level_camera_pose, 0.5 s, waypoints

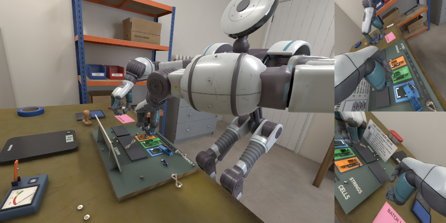R -204 285 770, 0 100 0, -54 0 -84, 3, tips 24 41 133, 27 75 136, 9 54 93. L -55 291 584, 2 100 0, 65 -2 -76, 0, tips 22 -49 133, 28 -65 136, 9 -56 79. Base. Camera 357, 3 31 95, 100 -9 0
R449571443500600500446500416003t500500500i500500500m500500500 L486573396502600500565498424000t500500500i500500500m500500500 B500500500

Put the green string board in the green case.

Rm499500500 L490579398502600499565498424000t505483490i504518488
